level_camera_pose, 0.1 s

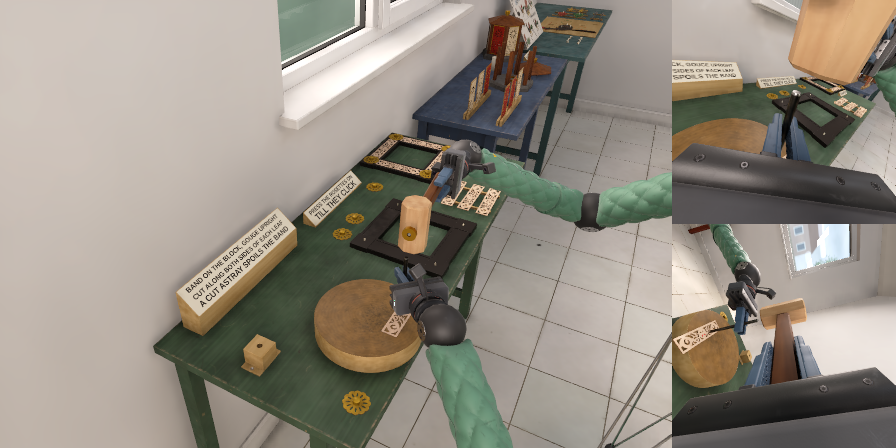R 232 630 1038, -47 -5 -88, 2 -100 4, 30. L 141 749 885, -24 17 96, 97 0 24, 8. Base. Camera 1688, 0 57 82, 100 1 0
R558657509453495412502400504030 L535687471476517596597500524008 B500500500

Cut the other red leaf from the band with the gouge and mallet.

R558657509453494412503400506020 L537688474476516596597500524000
